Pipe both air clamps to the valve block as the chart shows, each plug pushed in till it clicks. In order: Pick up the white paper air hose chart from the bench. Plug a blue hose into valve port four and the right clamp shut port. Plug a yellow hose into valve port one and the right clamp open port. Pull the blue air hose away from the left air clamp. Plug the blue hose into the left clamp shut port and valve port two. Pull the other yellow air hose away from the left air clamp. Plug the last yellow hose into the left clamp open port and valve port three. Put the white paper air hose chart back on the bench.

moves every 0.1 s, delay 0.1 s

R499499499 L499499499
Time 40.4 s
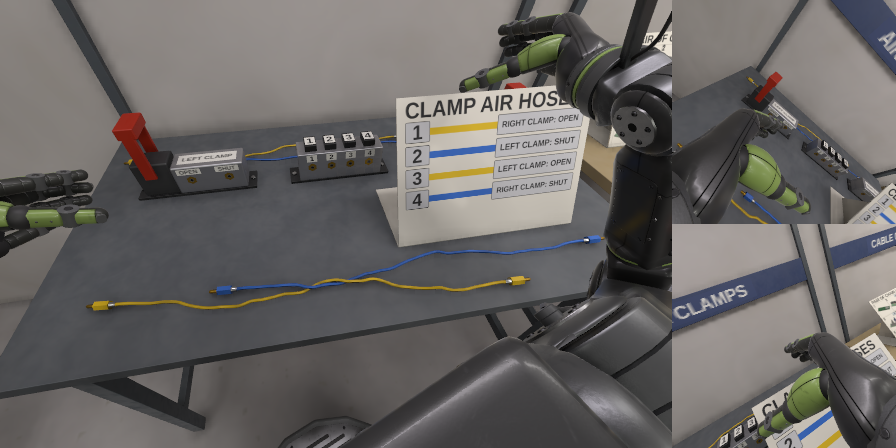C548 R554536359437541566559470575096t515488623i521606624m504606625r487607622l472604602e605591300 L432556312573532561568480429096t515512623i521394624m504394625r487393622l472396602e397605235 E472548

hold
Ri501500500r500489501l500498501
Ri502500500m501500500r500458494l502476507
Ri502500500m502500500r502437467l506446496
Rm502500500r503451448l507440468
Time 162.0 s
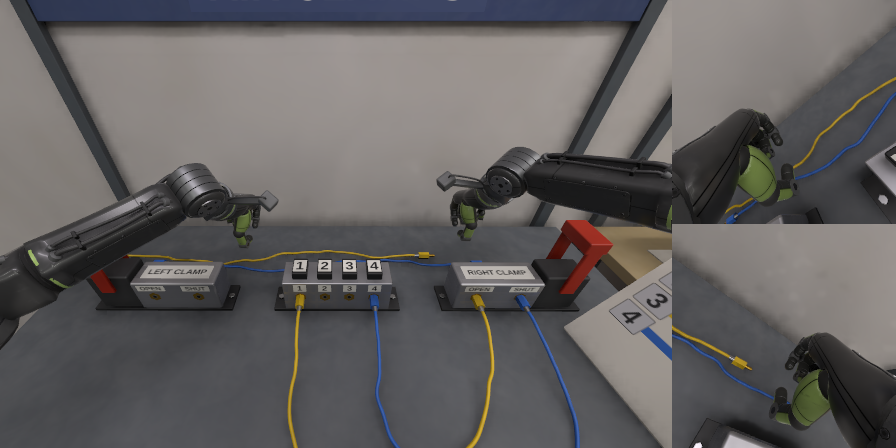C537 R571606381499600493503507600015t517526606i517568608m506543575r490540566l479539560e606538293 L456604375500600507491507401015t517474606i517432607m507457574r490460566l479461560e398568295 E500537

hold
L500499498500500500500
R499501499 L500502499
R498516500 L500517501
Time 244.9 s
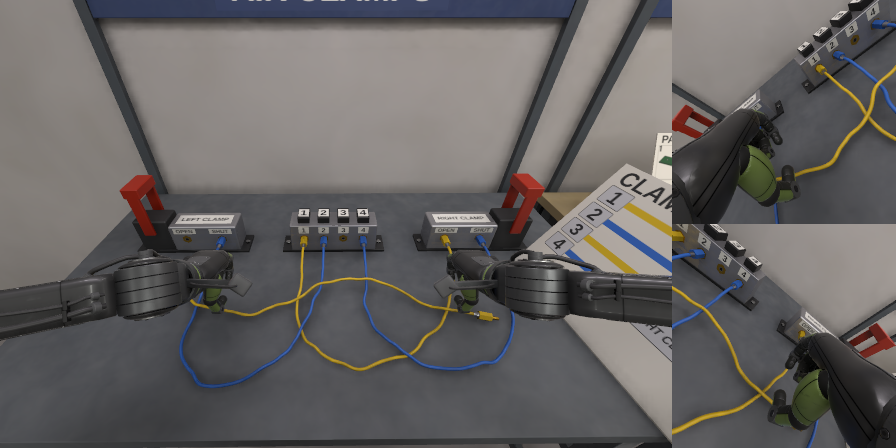C537 R559613345500598518499482598019t517523607i517570608m506544574r490540566l479539560e623545275 L449612344500599517501517401018t517477606i517430607m507457574r490460566l479461559e380558277 E500537

R499499499
hold
hold
Lt500500501i500499502
Lt500505509i498492511
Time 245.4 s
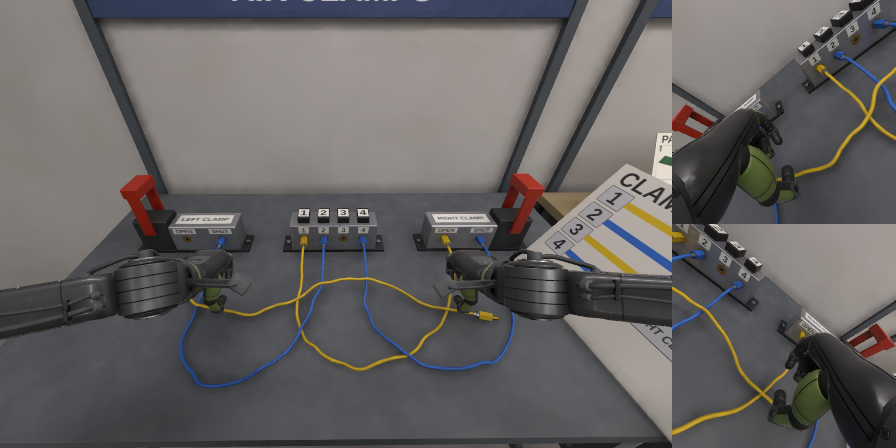C537 R559613344500598518499482598019t517523607i517570608m506544574r490540566l479539560e623545276 L449613345500599517501517401018t517477606i517430608m507457574r490460566l479461559e380558277 E500537

Lt502518517i498479517
Lt499529516i499473513
Lt500528507i500479505
Lt497516500i500487499
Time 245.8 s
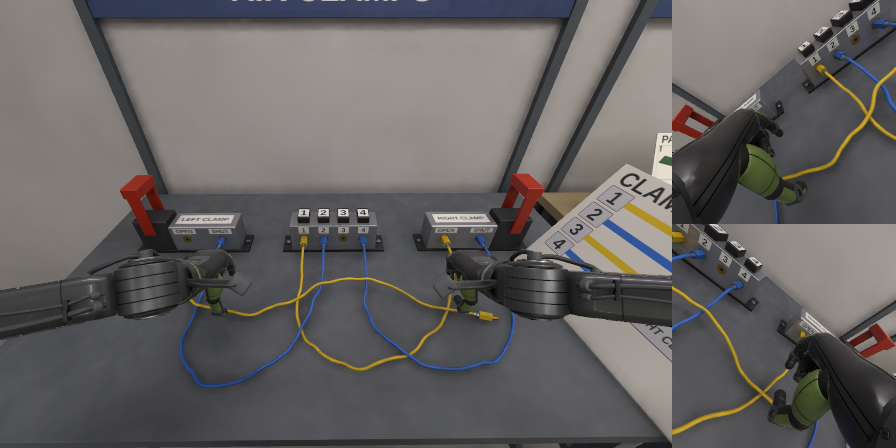C537 R559613344500598518499482598019t517523607i517570608m506544574r490540566l479539560e623545276 L449613345500599517501517401055t518500625i515403625m507457574r490460566l479461559e380558277 E500537

Lt498508498
Lt498503499
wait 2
Rt500500501i500501502
Rt500495508i498508510
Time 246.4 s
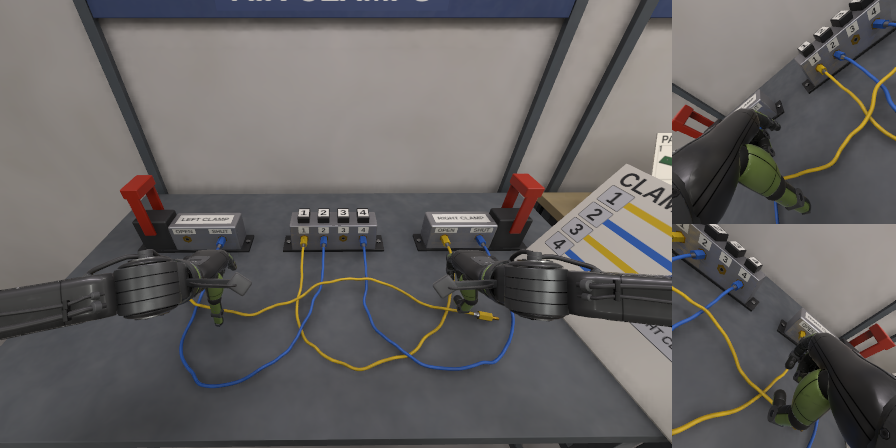C537 R559613344500598518499482598019t517523607i517570608m506544574r490540566l479539560e623545276 L449613345500599517501517401071t515512623i515394624m507457574r490460566l479461559e380558277 E500537

Rt502482516i498521516
Rt499471515i499528513
Rt500472507i500522505
Rt498484501i501513499
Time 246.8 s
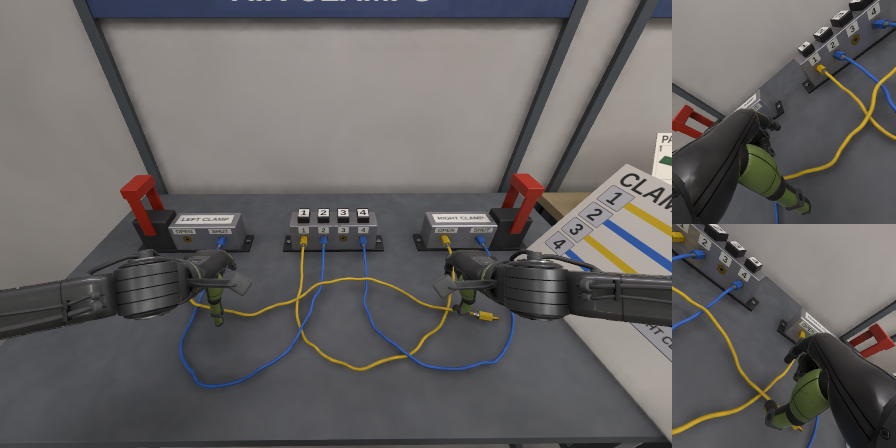C537 R559613344500598518499482598048t518505623i515593625m506544574r490540566l479539560e623545276 L449613345500599517501517401071t515512623i515394624m507457574r490460566l479461559e380558277 E500537

Rt498493499
Ri500502499
hold
hold
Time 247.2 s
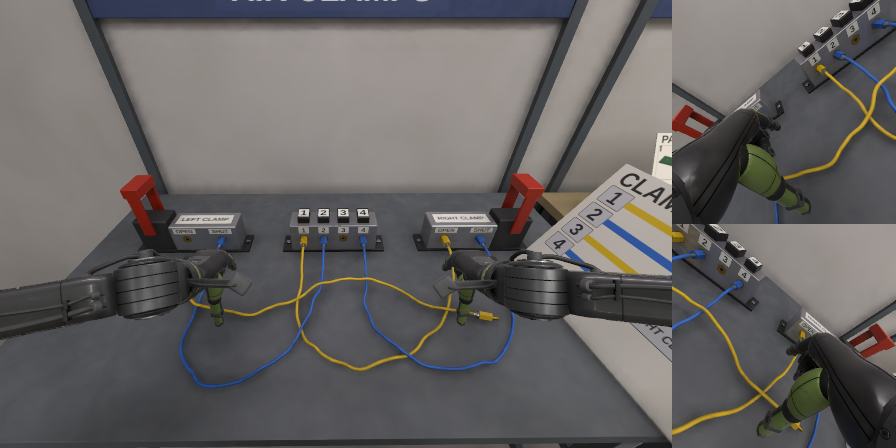C537 R559613344500598518499482598070t516489623i516604624m506544574r490540566l479539560e623545276 L449613345500599517501517401071t515512623i515394624m507457574r490460566l479461559e380558277 E500537

hold
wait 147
R501499499499500499500t500502501i500499500 L497499500500500501500t500498501i500503501
R505498499498502494500t500516501i500489500 L486499504500502507500t500484502i500517502
R509498499496505488500 L473499509500504513500t500489501
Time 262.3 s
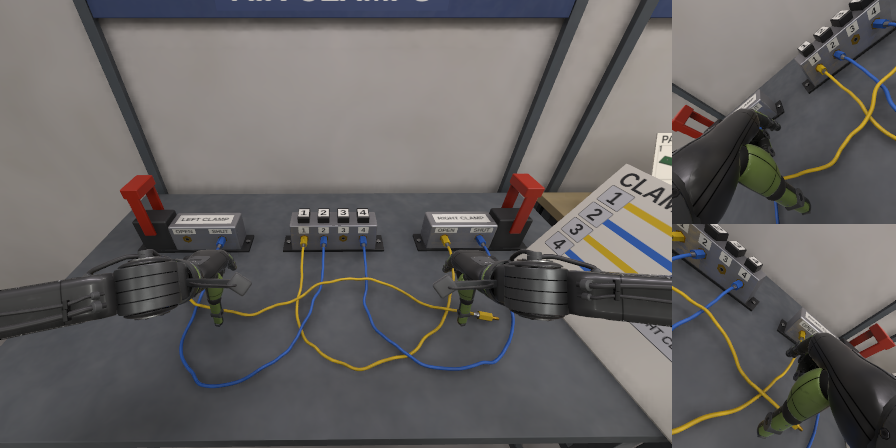C537 R560613344501599517499483599067t515489624i515598626m506544574r490540566l479539560e623544277 L447613345498599517500517401069t515511623i515397624m507457574r490460566l479461559e380558276 E500537

R510498499495506485500i500493499 L467499511500505516500t500488500i500512500
R510498499495506485500t500510499i500491499 L466499511500505516500i500510500
R511498498495506485500t500513500i500488500 L467499511500505516500i500511500
R512499498495506484500t500513500i500488500e485498517 L467499511500505517500t499496499i500511500
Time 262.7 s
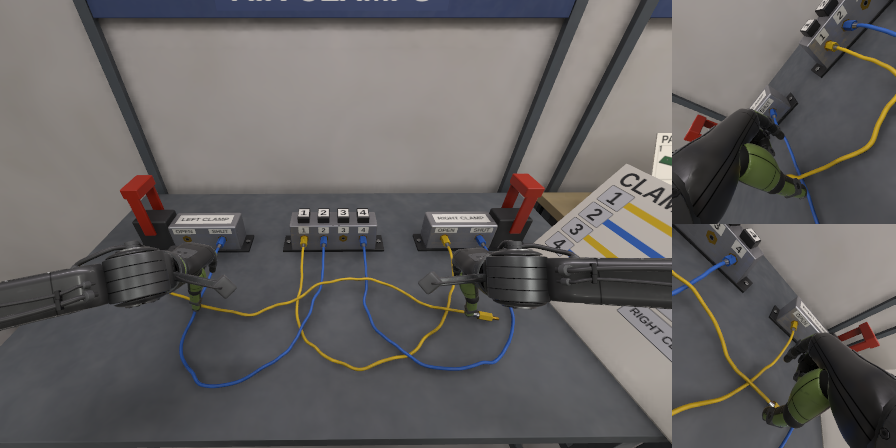C537 R564613344521597510504489599045t515506624i515588625m506544574r490540566l479539560e618541282 L435613349480596518490516402045t515496626i515414626m507457574r490460566l479461559e378556274 E500537

R512499498495506484500t500511500i500488500 L467499510500505517500t500490500i500511500e497495496
R512500498495506485500t500508500i500495500 L467499511501505516500t500489500i500506500e497496496
R512499499495506485500t500501500i500496500 L467499511501505516500t500490500i500504500e497498496
R511500498495506484500t500502500 L466500510500505517500t500490500e498500496
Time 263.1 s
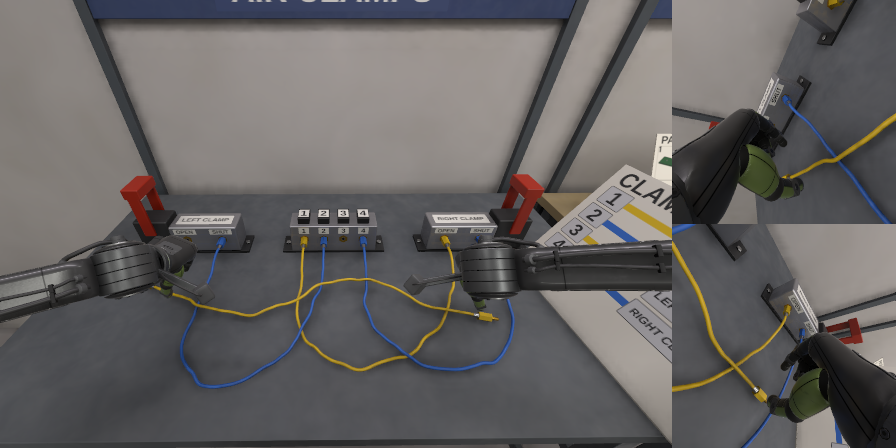C537 R571613343543590501511494599023t515520624i515573625m506544574r490540566l479539560e612540289 L420613355459589520479513403030t515487625i515428626m507457574r490460566l479461559e377555272 E500537

R512499498495506484500i500496500r500500499 L466499510500505517500t500499500i500505499e498500497
R512500499495506484500t500508499i500491499m500500498r500500498l500501498 L466500511500505516500t501494499i501509498m500500498r500500498l500499498e498501497
R513501499495506485500t500502500i500497500m499500500r500500499l500501500 L467501510500505516500t500497499i500502499m500499500r500499500l501500500e498501498
R512504498495505486500t500499500i500503500m500500501r500500501l500500501 L469502510500504516500t501491498i501504499m500500499r500500499l500500499e499502498
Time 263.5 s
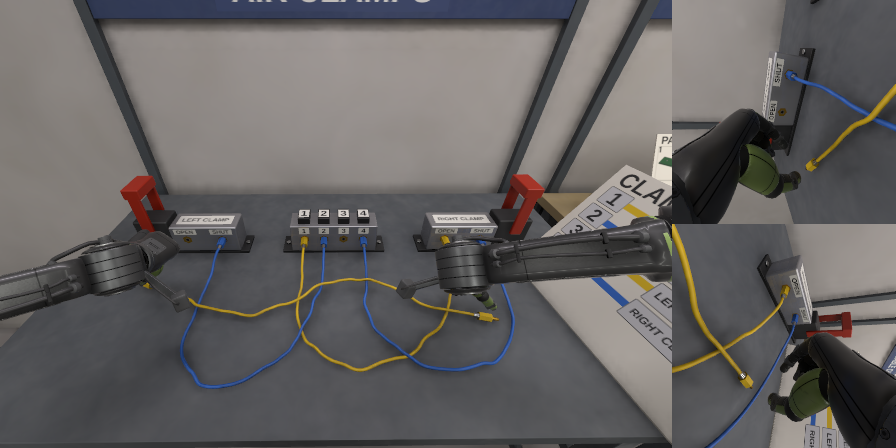C537 R577613343562578489519498598018t515523624i515568625m506544574r490540565l479539559e604538295 L404613360440576524469506405020t515481625i515433625m507457574r490460566l479461559e376555270 E500537

R509512498496504489500 L477511507501503512500t499499500i499495501m500500501r500500501l500500501e501504502
R507520499498503492500 L488520504501502506500l500500501
R504514499 L496515501500501503500i499495501
R502505499500500499500
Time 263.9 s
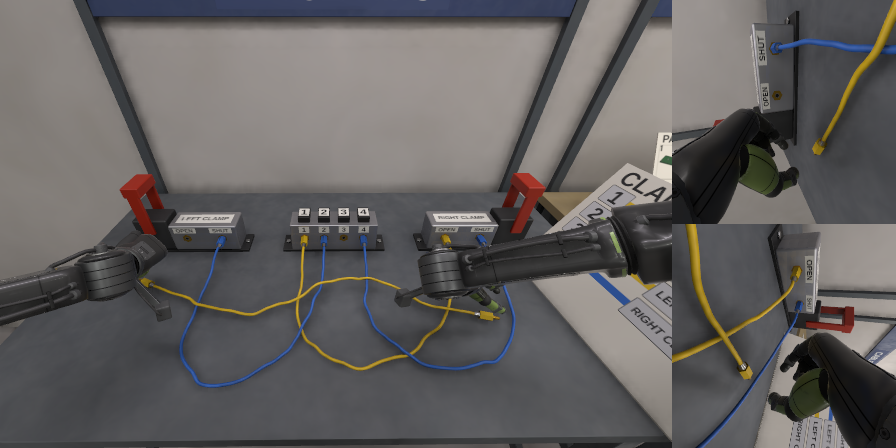C537 R581616342573565481525500597020t515523624i515571625m506544574r490540566l479539560e598541300 L394616364429565528464501407017t515476624i515431625m507457574r490460566l479461559e377556270 E500537

hold
Lt500501500
hold
hold
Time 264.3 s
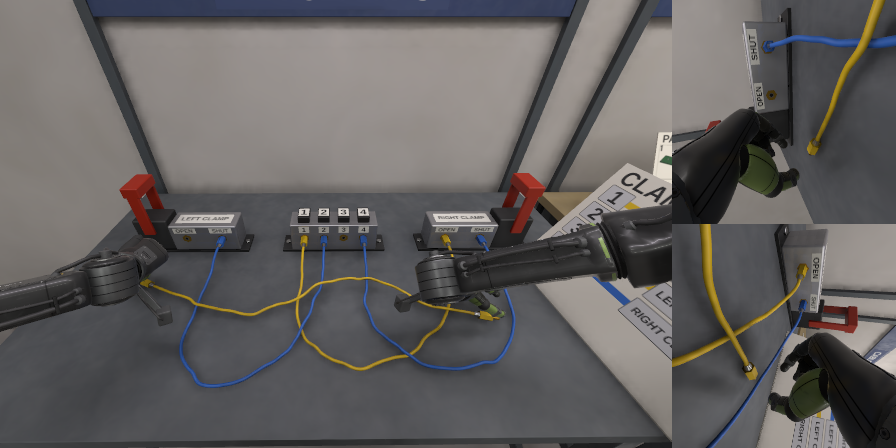C537 R581618342574564481525500597020t515523624i515571625m507544574r490540566l479539560e597542301 L393618363428564527464500407019t515477624i515429625m507457574r490460566l479461560e377557271 E500537

L501499500
R501500500
hold
hold
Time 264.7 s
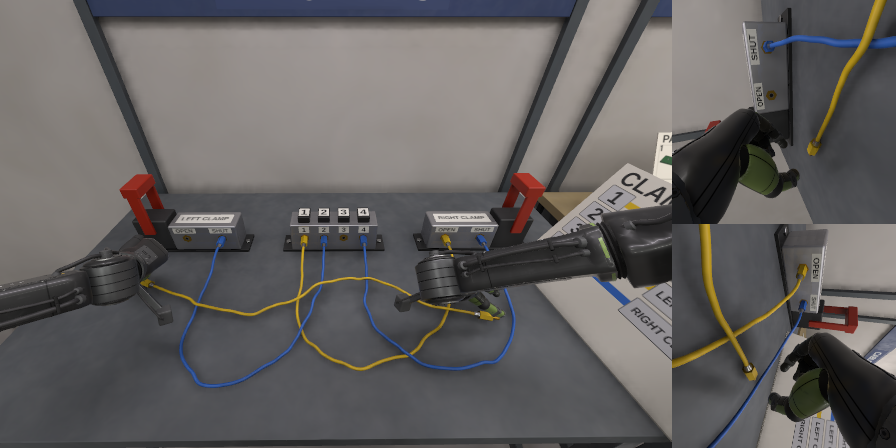C537 R581618342574564481525500597020t515523624i515571625m507544574r490540566l479539560e597542301 L393618364428564527464500407019t515478624i515429625m507457574r490460566l479461560e377557271 E500537

hold
R495509500497496500500 L503510502497504501500
R490520501494493501500 L505521504494507502500
R492523501495494501500 L504524503495506502500
R497519501 L502519501
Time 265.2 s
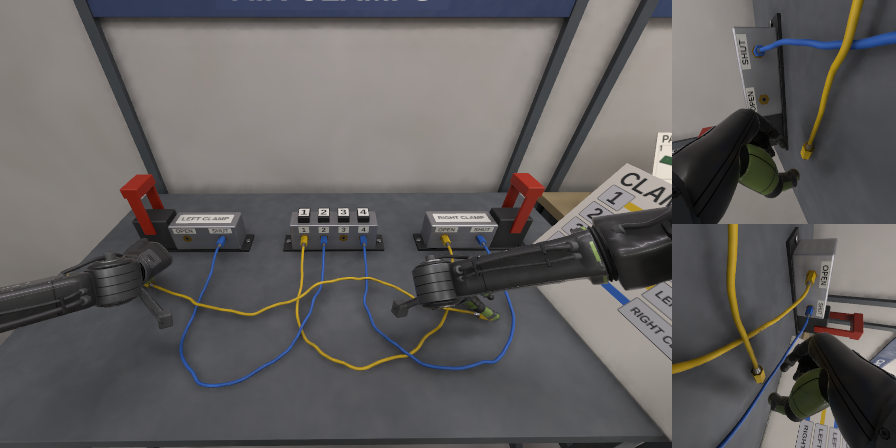C537 R579622343575564482520505598020t515523624i515571625m507544574r490540566l479539560e596544302 L394623365429564528460495409019t515478624i515429625m507457574r490460566l479461560e378558273 E500537

R500514499 L501513498
R501509498500500501500 L501507498
L501503499
R501501499
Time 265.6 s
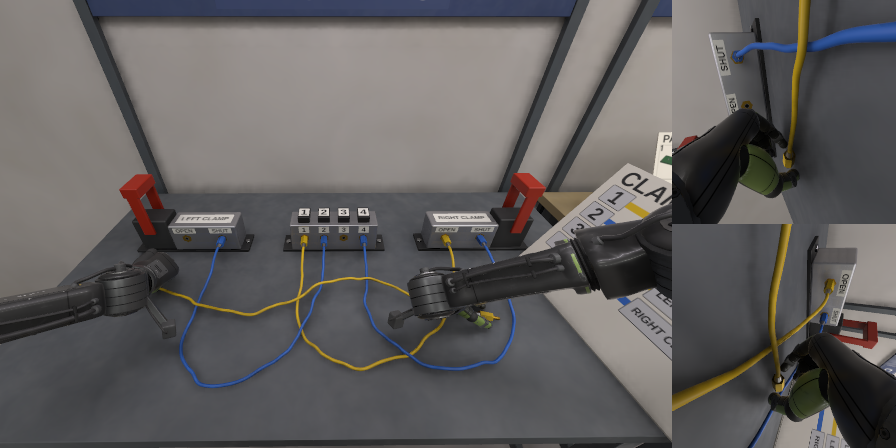C537 R578629343575564482518507598020t515523624i515571625m507544574r490540566l479539560e594548303 L395629365429564529458494410019t515478624i515429625m507457574r490460566l479461560e379560274 E500537

hold
hold
Rt500504500i500496500 Lt501496500i501505500
Lt500496500
Rt500504500i500496500 Lt500496500
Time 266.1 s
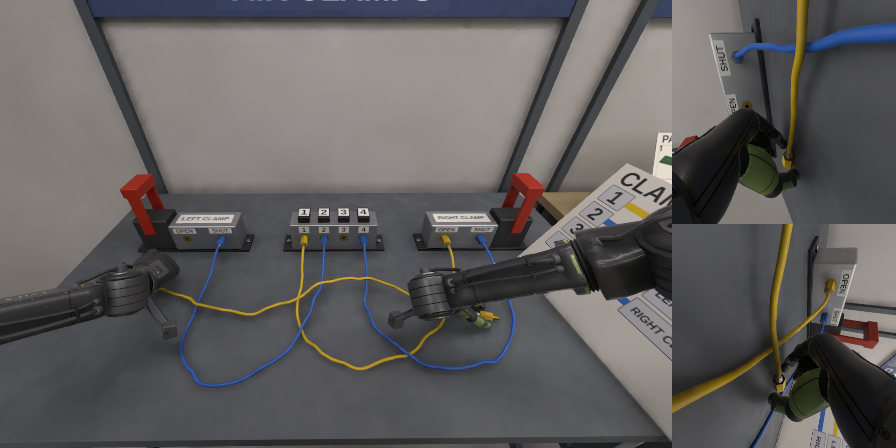C537 R578629343575564482518506598019t515523624i515571625m507544574r490540566l479539560e594549304 L395630365429564529457494410018t515477624i514430625m507457574r490460566l479461560e379560274 E500537

Rt500503500i501495500 Lt500497500i501506500
Rt500503500i501495500 Lt500497500
Rt500503500i501494500 Lt500497501i501507500
Rt500503500i501494500 Lt500497500i501507499
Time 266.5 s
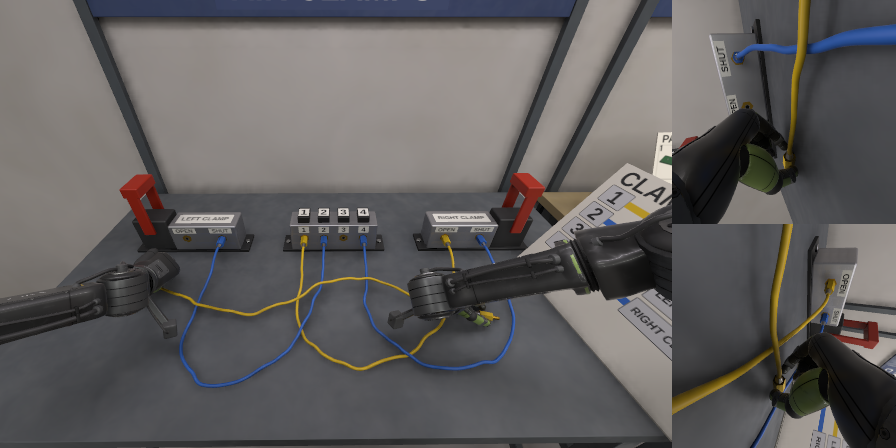C537 R578629343575564483518506598013t515528624i515568626m507544574r490540566l479539560e594549304 L395629365429564529457494410012t515472624i515433626m507457574r490460566l479461560e379560274 E500537

Rt500503501i501494500 Lt500496500i501508499
Rt500503500i501493499 Lt500495500i501507500
Rt500504500i501492499 L500501498i501506500
Rt500505500i501493500 Lt500495499i501507498
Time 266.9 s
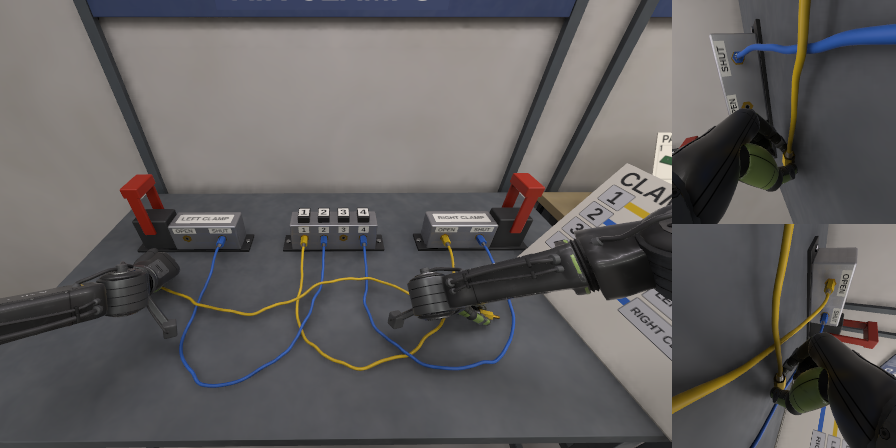C537 R578629343575564483518506598007t515531625i515563626m507544574r490540566l479539560e594549304 L395629365429564529457494410006t515469625i515438626m507457574r490460566l479461560e379560274 E500537

Rt500506498i501493498r500500499l500500499 Lt502486495i503516494m500500497r500500497l500500498
Rt501515495i503484494m500500497r500500497l500500497 Lt503477491i505524489l501500497
Rt502524490i504476489l501500497 Lt503476490i505525489m500500497r500500497
Rt502524490i504476489m500500497r500500497 Lt502475490i505525489m500500497r500500497l501499497
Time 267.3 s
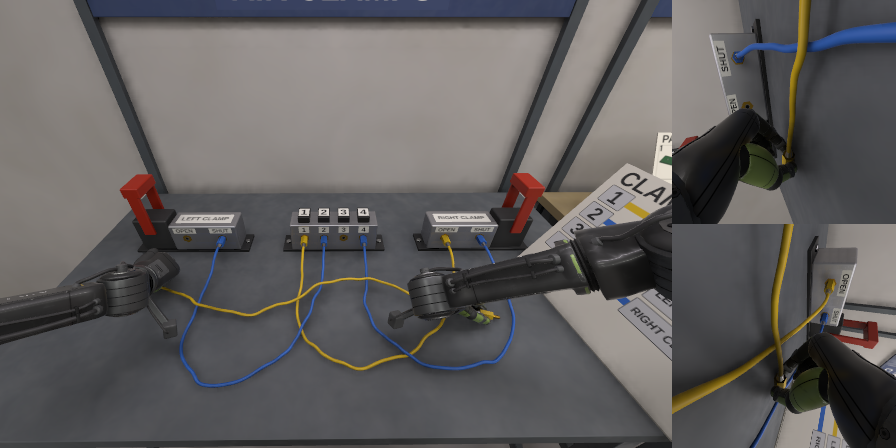C537 R578629343575564482518506598004t516533624i515560626m507544574r490540565l478539559e594549304 L395629365429564529457494410002t516467624i516441625m507457572r490460564l479461558e379560274 E500537

Rt502525490i503475489m500500497r500500497l501501497 Lm500500497r500500497e500506499
Rm500500497 Lm500500497r500500497l500500498e498514494
Rt505524491m500500497r500500497l500500498 Lm500500497r500500497l500500498e498517493
Rt507524490m500500497r500500497l500500498 Le498517492
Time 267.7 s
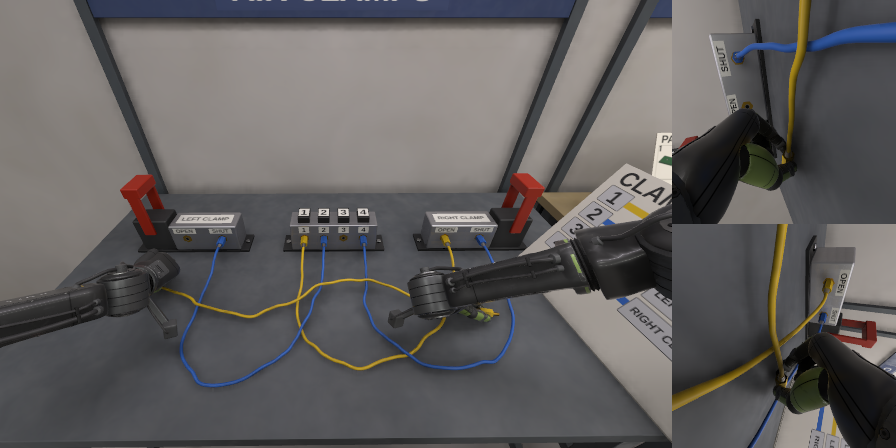C537 R578629343575564483518506598002t513535624i518559626m507544569r490540561l479540555e594549304 L395630366429564529457494410002t516466624i516442625m507456568r490460560l479460555e378563273 E500537

Lm500500497r500499498l500499498e499517493
Rm500500497r500501497l500501498 Le500518493
Lm500500497r499499498l500499498e500517493
Rm500500497l500501498 Le501518493
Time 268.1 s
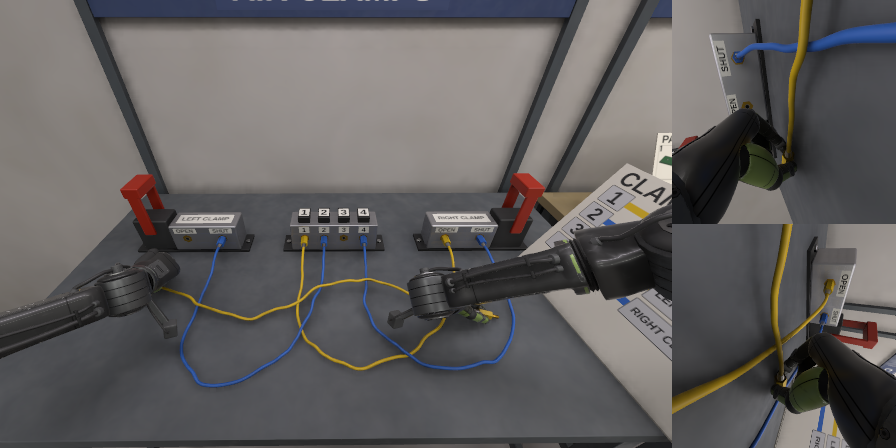C537 R578629343575564483518506598002t517535624i517559625m507544566r490540558l479540553e594549304 L395630366429564529457494410002t516466624i516442625m507456565r491459558l479459552e378570270 E500537

Le502518494
Rm500501498r500501499l500501499 Lm500499499r500498499l500499500e503518495
Le503519494
Le504520494
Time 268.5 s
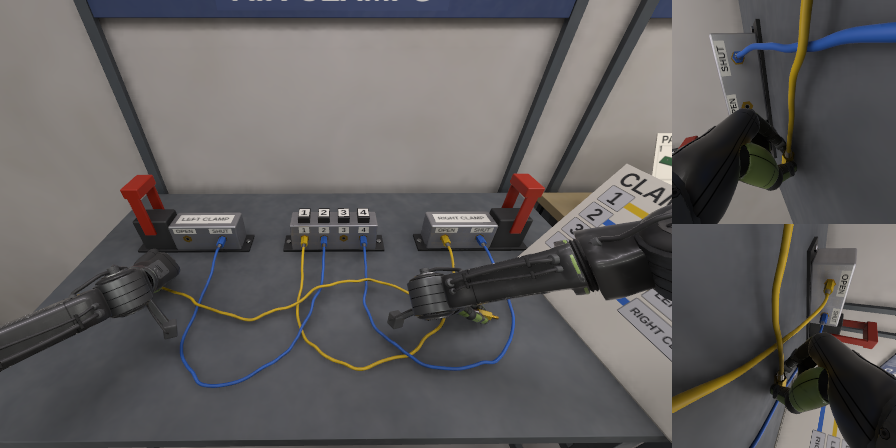C537 R578629343575564483517506598002t518535624i517559625m507544563r490541556l478541551e594549304 L395630365429564529457494410002t516466624i516442625m507456563r490458556l478459551e379577268 E500537

Rt501524490r499502500 Le505521493
Le507522494
Le508523494
Le509523494
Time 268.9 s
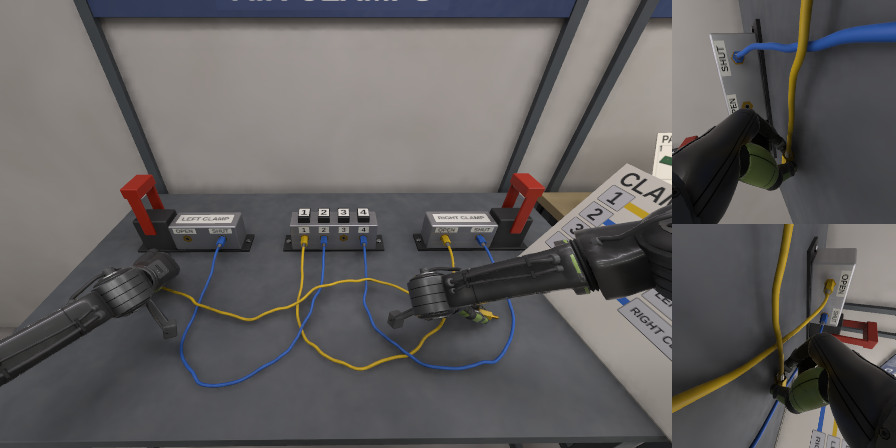C537 R578629343575564483517506598003t518535624i517559625m507545562r490543556l478542551e594549304 L395630365429565529457494410003t516466624i516442625m507455563r490457556l478458551e381586265 E500537

Le511524494
Le513525494
R500500498 L500500499e513524495
R495496499 L500496498e508514498
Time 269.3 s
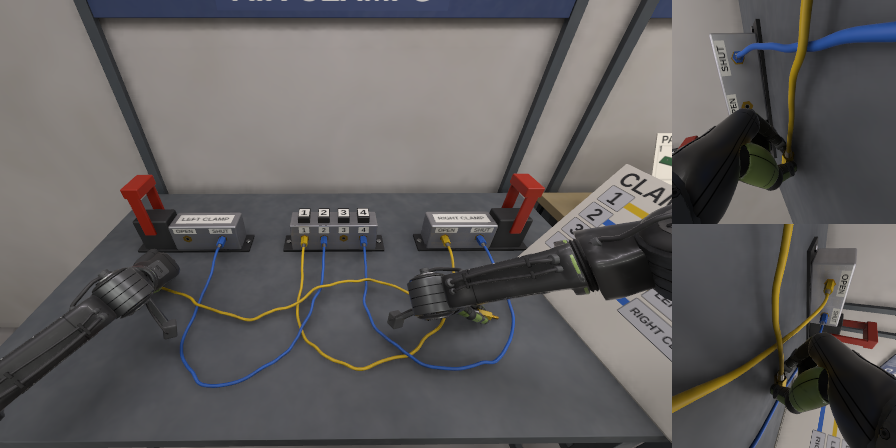C537 R578629343575564483517506598003t518535624i517559625m507545562r490543556l478542551e594549304 L395630365429565529457494410003t516466624i516442625m507455563r490457556l478458551e385596262 E500537

R489492501 L500490498
R483490503t501520492i503479491e487494506 L500482499500500501500t500479492i504521491
R481488502t500513496i501486495r500500499 L501479500500501501500t499486495i502514495l500500499
R484479502500497500500t499510497i498488496 L503479501500505500500t499489496i502511496
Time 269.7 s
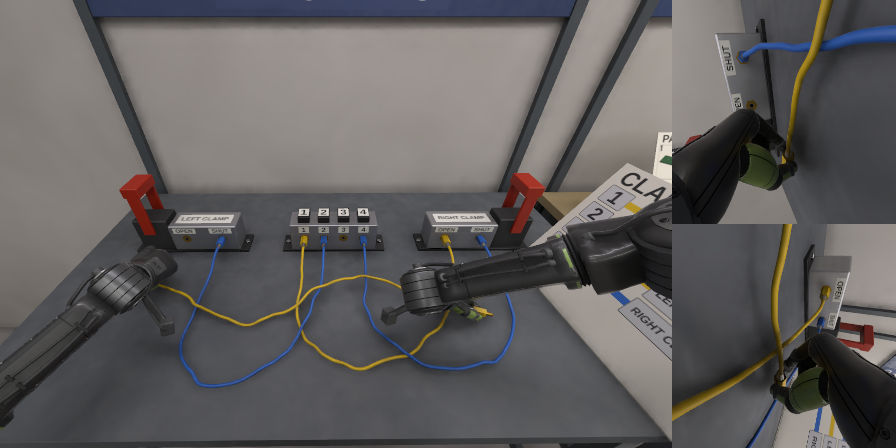C537 R574627344574564482517507598003t518535624i519559626m507545562r490543556l478542551e591547305 L395626365429564529457493410003t516467624i516442625m507455563r490457556l478458551e386598261 E500537

R488473504500494500500t500510497 L504481503501509499500
R485478507501488500500t501511496 L505485503501511499500
R480488509501484501500i502488496 L505490504501511500500
R476493511500481501500e493491501 L505493504500512500500
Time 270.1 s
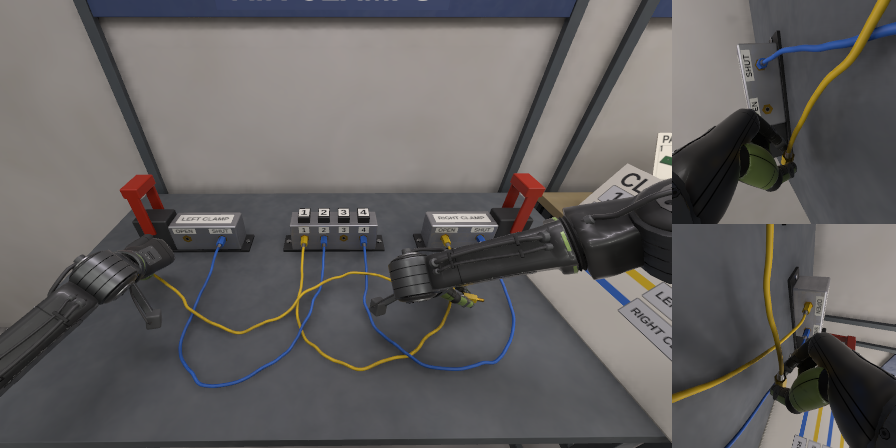C537 R567618346576564490508506599004t517534624i516560626m507545562r490543556l478542551e589542305 L396619367433565537448494415004t515467624i516441625m507455563r490457556l478458550e383594261 E500537

R476494512501481500500 L505494504500512499500
R477494511501481500500 L505494504501511499500
R477495510501481501500e506505499 L505494504501511499500
R478495511501481501500e506506499 L505493504500512499500t502488497
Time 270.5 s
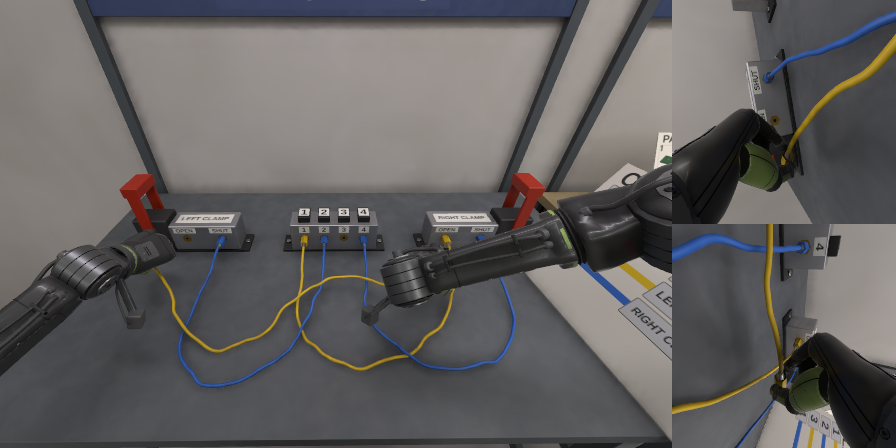C537 R557616352576565511480506598003t518534624i516560626m507545562r490543556l478542551e587539305 L398617369441565548434495425004t515467624i516441625m507455563r490457556l478458550e381590260 E500537

R479495511501481501500t499512496i502487495 L505493504500512499500
R478494512501481501500t499511497i502488496 L505494504501512500500
R478494512501481501500t499513497i502487496 L505494504501512500500l501500501
R478494511501481501500t500515495i503485494 L505494504500511499500t501487496
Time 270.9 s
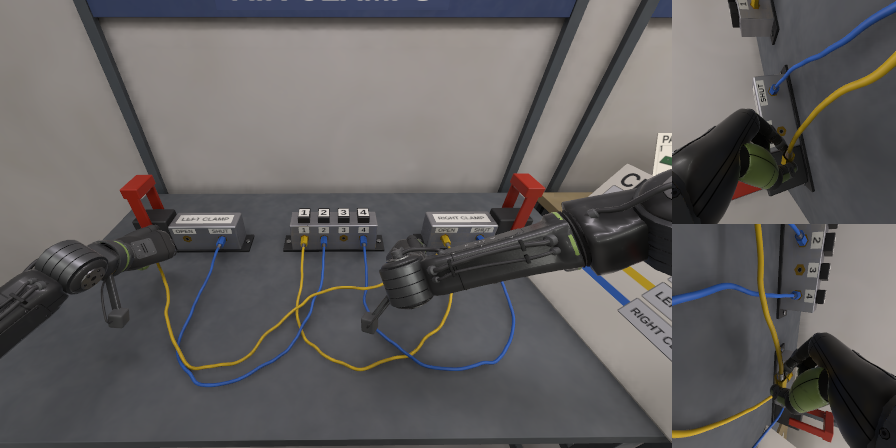C537 R546614358569565532454505589004t517534624i516559625m507545562r490543556l478542551e588540305 L401615372451565558422496438004t515468624i516442625m507455563r490457556l478458550e379586260 E500537

R479495511501481501500t500518494i503482493 L505494504500511499500
R479495512501480501500t501520493i504480492 L505494505500512499500
R479494512501480501500t500517494i503482493e501495498 L505493505501512499500
R479494511501481501500t501520493i503480492 L505494504501512500500
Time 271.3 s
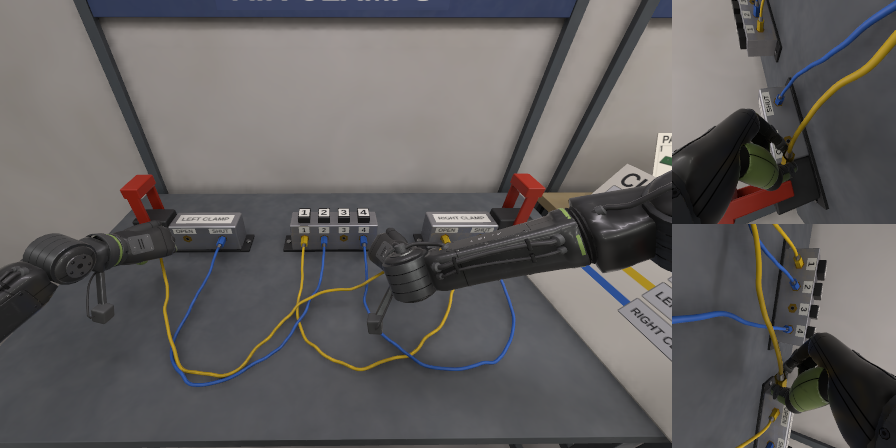C537 R536612364556565551430503572003t517534624i517559625m507545562r490543556l478542551e590539304 L403613374462565566412497452004t515467624i516442625m507455563r490457556l478458551e378583261 E500537

R479494511501481500500t501522491i502477490 L505494504501511500500
R479495512500481500500t502525490i504475489 L505494505500511499500
R480495512500481501500 L505493505500512499500
R479495512501481501500 L505493505500512500500
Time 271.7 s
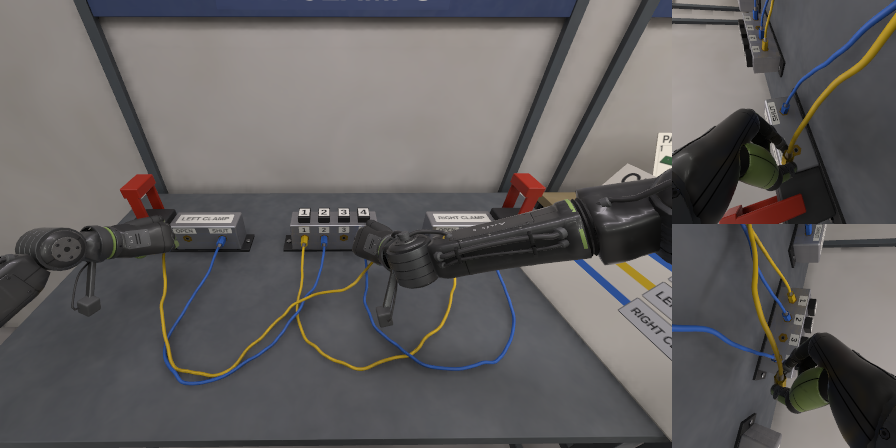C537 R526610370539565565413503549003t516534624i516559625m507545562r490543556l478542551e590537304 L405611377475565572405498468004t515467624i516442625m507455563r490457556l478458551e379582264 E500537

R480495512501481501500i505476489 L505494505501511500500
R479494512501481501500 L504494504501511499500
R479494512501481501500 L504494504500512499500
R479494513500480501500 L505493505500512500500
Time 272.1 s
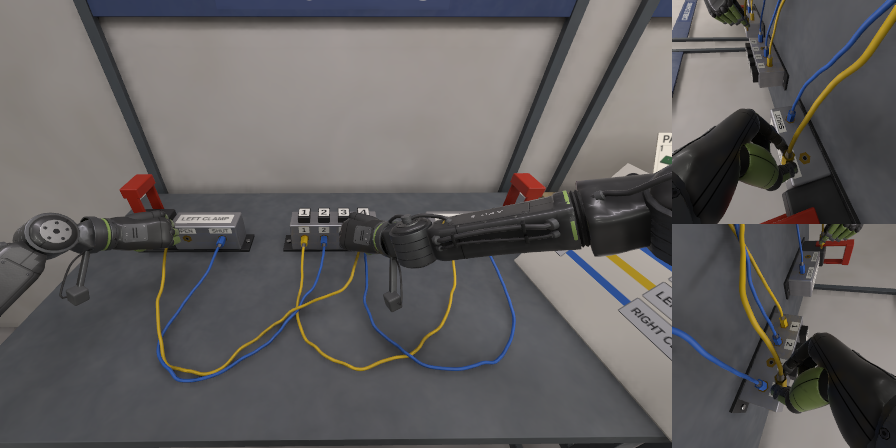C537 R515608376519565574403502523003t516534624i516559625m507545562r490543556l478542551e588537304 L407609380488565575401500485004t515467624i516442625m507455563r490457556l478458551e382584268 E500537

R482495512500482501500 L505494505500510500500
R489496506501490501500 L503496502500506500500
hold
R501498498t502521492i504480492
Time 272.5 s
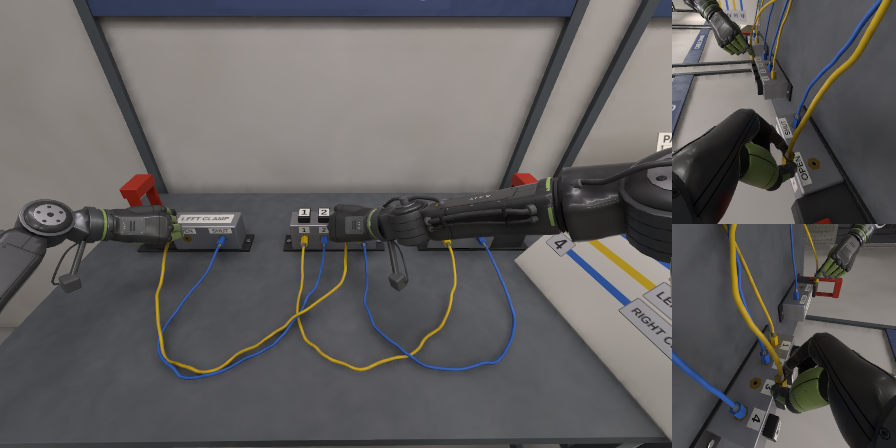C537 R507607381501564576400501500003t516534624i516559625m507545562r490543556l478542551e584536306 L409607382499565576400500499004t515467624i516441625m507455563r490457556l478458551e385584273 E500537

Rt500514495i502487495
Rt500511496i501489496 L501499499
hold
hold
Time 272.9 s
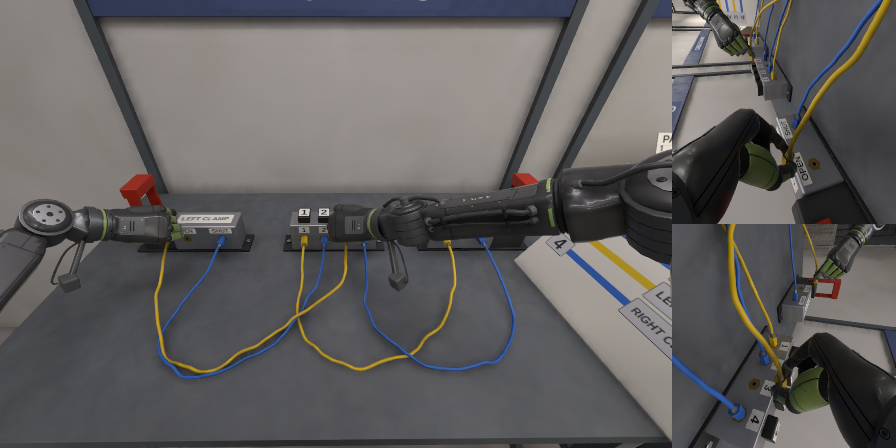C537 R507607381500564577400500500003t516534624i516559625m507545562r490543556l478542551e584536306 L409607382499565576400500499004t515467624i516441625m507455563r490457556l478458551e385584274 E500537

R501501499i502489497 L501500499
R500513498500499500500t501515496i502487496 L500511497t502485495i502513495
R500525498t501515495i502486495 L499524496500501500500t502484495i502514495
R500529498t502517494i503484494 L499527497
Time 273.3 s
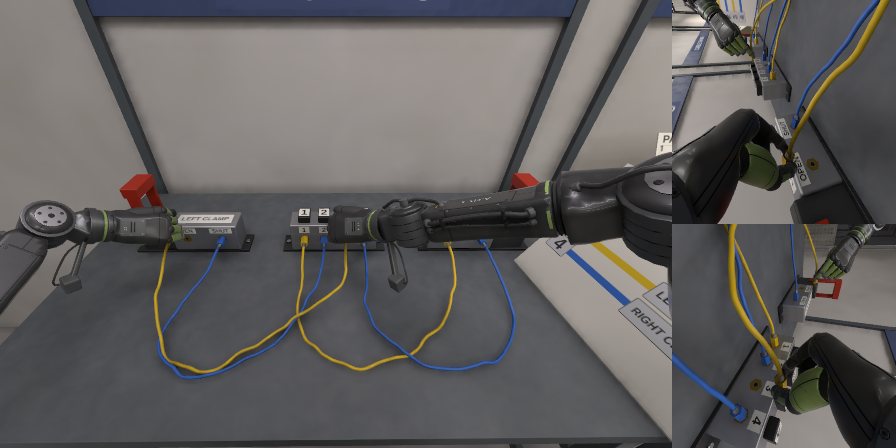C537 R507609381500564577400500499004t516534624i516559626m507545562r490543556l478542551e584539307 L409609382499565576400500499004t516467624i516442625m507455563r490457556l478458551e385585273 E500537

R501523500t502515495i503486495 L499522499
R501514501 L500513501
R501506503 L501505502
R500501503 L501500503
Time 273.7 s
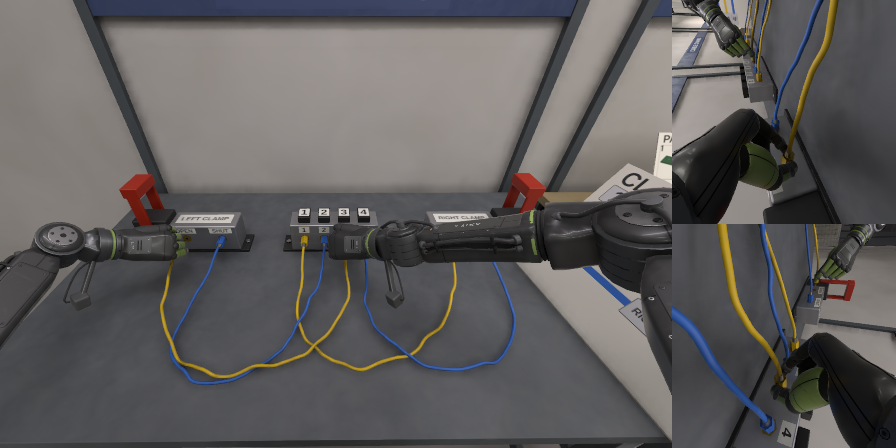C537 R507619382500564577400500499003t516534624i517559626m507545562r490543556l478542551e584549308 L408619381500565576400500500003t516467624i516441625m507455563r490457556l478458551e387589273 E500537

R500500503 L501499503
R501499502 L501498502
hold
hold
